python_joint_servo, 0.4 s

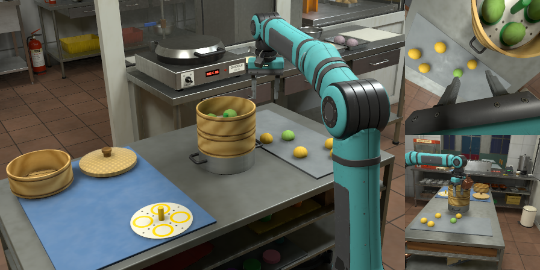R joints 23 6 82 1 93 21, 665 -253 189, 0 1 -100, 69 73 1, 59. Base. Camera -434 774 736, 75 -52 -42, -59 -81 -4
arm.servo_j([0.399, 0.103, 1.423, 0.010, 1.615, 0.360])
arm.gripper.move(0.059)
base.move(0.000, 0.000, 0.000)

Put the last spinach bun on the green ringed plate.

arm.servo_j([0.508, 0.124, 1.554, 0.004, 1.462, 0.252])
